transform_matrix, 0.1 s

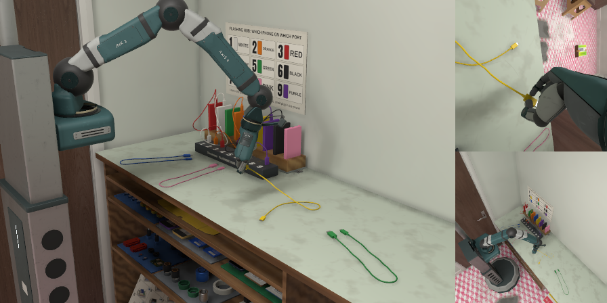R 489 -256 119, 28 49 -83, -80 -36 -48, 4, tips 18 33 107, 18 59 108, 6 45 62. Base. Camera -550 -1573 732, 56 76 -32, 80 -60 -1
matrix: 0.535 -0.797 0.282 0.489 -0.795 -0.362 0.486 -0.256 -0.286 -0.484 -0.827 0.119; gripper: 0.004; thumb: 0.018 0.033 0.107; index: 0.018 0.059 0.108; middle: 0.006 0.045 0.062
base: 0.000 0.000 0.000

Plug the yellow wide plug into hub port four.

matrix: 0.655 -0.698 0.287 0.491 -0.722 -0.467 0.510 -0.261 -0.222 -0.542 -0.811 0.130; gripper: 0.001; thumb: 0.018 0.037 0.105; index: 0.019 0.055 0.106; middle: 0.006 0.045 0.063
